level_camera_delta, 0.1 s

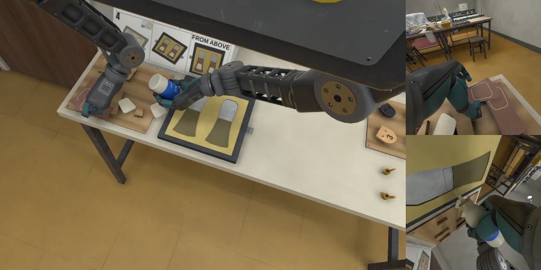R -80 707 526, -79 21 58, -44 46 -77, 11, tips 15 32 122, 20 57 123, 4 60 123, -12 63 121. L -295 764 497, -39 91 15, 35 0 93, 36, tips 15 -11 112, 15 -82 113, 6 -43 74, -10 -40 66. Base. Camera 793, 5 88 46, 100 -5 0

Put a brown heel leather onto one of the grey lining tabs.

R500508500500500500489t501510497i500494498m500500500r499498500 L500511500501500504500t500500500m500500500r500500500 B500500500
